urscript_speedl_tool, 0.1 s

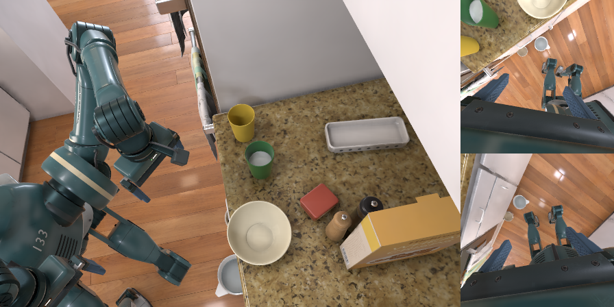R -369 599 36, 0 100 0, -58 0 -82, 110. L -221 585 273, 0 100 0, -58 0 -82, 110. Camera 797, -11 88 47, 99 13 0

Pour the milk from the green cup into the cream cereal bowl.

speedl(in_tool([0.000, 0.000, 0.085, 0.00, 0.00, 0.00]), a=5) # right
rq_move(0) # right
speedl(in_tool([0.000, 0.000, 0.086, 0.00, 0.00, 0.00]), a=5) # left
rq_move(0) # left
